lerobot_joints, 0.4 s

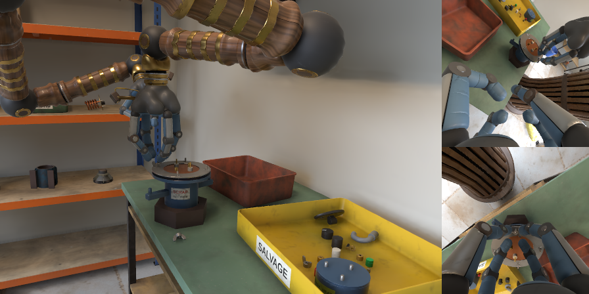R joints 19 74 -99 129 72 -93 107, 398 57 176, 0 0 -100, 100 6 0, 28, tips 0 -23 179, 23 0 178, -1 24 179, -23 -1 178. L joints 87 47 -81 113 101 -99 111, 499 291 219, -11 -76 -65, -10 -64 76, 14, tips 0 0 178, 34 0 132, 0 -34 132, -34 0 132. Torso joints 397. Base. Camera 16 -762 401, 57 79 -22, 82 -58 4
{"right_j1.pos": 19.5, "right_j2.pos": 74.4, "right_j3.pos": -98.5, "right_j4.pos": 129.0, "right_j5.pos": 72.5, "right_j6.pos": -93.5, "right_j7.pos": 106.8, "right_grip.pos": 14, "right_thumb_x.pos": 0.0, "right_thumb_y.pos": -23.4, "right_thumb_z.pos": 178.5, "right_index_x.pos": 23.0, "right_index_y.pos": 0.5, "right_index_z.pos": 178.4, "right_middle_x.pos": -0.5, "right_middle_y.pos": 23.8, "right_middle_z.pos": 178.6, "right_ring_x.pos": -23.2, "right_ring_y.pos": -0.6, "right_ring_z.pos": 178.4, "left_j1.pos": 87.2, "left_j2.pos": 46.8, "left_j3.pos": -80.9, "left_j4.pos": 113.3, "left_j5.pos": 101.1, "left_j6.pos": -99.4, "left_j7.pos": 110.7, "left_grip.pos": 7, "left_thumb_x.pos": 0.0, "left_thumb_y.pos": 0.0, "left_thumb_z.pos": 178.5, "left_index_x.pos": 34.1, "left_index_y.pos": -0.2, "left_index_z.pos": 132.3, "left_middle_x.pos": 0.0, "left_middle_y.pos": -34.1, "left_middle_z.pos": 131.8, "left_ring_x.pos": -34.0, "left_ring_y.pos": -0.1, "left_ring_z.pos": 132.3, "t1.pos": 396.9, "forward.pos": 0.0, "left.pos": 0.0, "turn_left.pos": 0.0}

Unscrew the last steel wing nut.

{"right_j1.pos": 20.3, "right_j2.pos": 70.2, "right_j3.pos": -97.5, "right_j4.pos": 128.5, "right_j5.pos": 69.8, "right_j6.pos": -96.5, "right_j7.pos": 134.2, "right_grip.pos": 14, "right_thumb_x.pos": 0.0, "right_thumb_y.pos": -23.7, "right_thumb_z.pos": 178.6, "right_index_x.pos": 23.3, "right_index_y.pos": 0.4, "right_index_z.pos": 178.6, "right_middle_x.pos": -0.8, "right_middle_y.pos": 23.8, "right_middle_z.pos": 178.4, "right_ring_x.pos": -23.6, "right_ring_y.pos": -0.5, "right_ring_z.pos": 178.6, "left_j1.pos": 87.2, "left_j2.pos": 46.8, "left_j3.pos": -80.8, "left_j4.pos": 113.3, "left_j5.pos": 101.1, "left_j6.pos": -99.4, "left_j7.pos": 110.7, "left_grip.pos": 7, "left_thumb_x.pos": 0.0, "left_thumb_y.pos": -0.8, "left_thumb_z.pos": 178.4, "left_index_x.pos": 34.2, "left_index_y.pos": -0.2, "left_index_z.pos": 132.3, "left_middle_x.pos": 0.1, "left_middle_y.pos": -34.0, "left_middle_z.pos": 131.6, "left_ring_x.pos": -33.9, "left_ring_y.pos": -0.3, "left_ring_z.pos": 132.6, "t1.pos": 396.2, "forward.pos": 0.0, "left.pos": 0.0, "turn_left.pos": 0.0}
